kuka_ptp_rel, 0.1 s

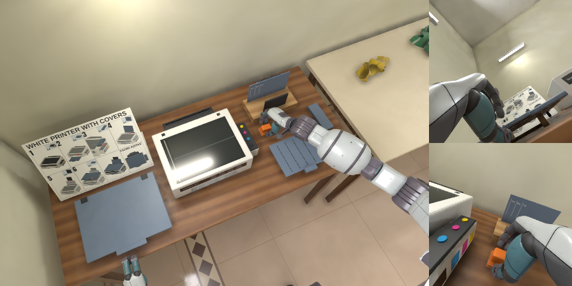R joints 35 33 -35 86 20 -47 48, 779 -225 36, 19 23 -96, 98 -16 15, 45, tips 21 25 153, 30 90 155, 6 90 154. L joints -13 25 14 86 6 45 25, 508 518 74, 96 -5 -27, -27 1 -96, 16, tips 21 -9 153, 29 -44 130, 7 -47 128. Torso joints 555. Base. Camera 241 284 1251, 42 -19 -89, -44 -90 -1

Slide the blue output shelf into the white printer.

R: PTP_REL {A1 0.01, A2 0.08, A3 0.05, A4 0.23, A5 0.07, A6 -0.21, A7 0.00}
R: GRIP(44.5)
R: SET_thumb({thumb_x -0.2, thumb_y 1.9, thumb_z 0.1})
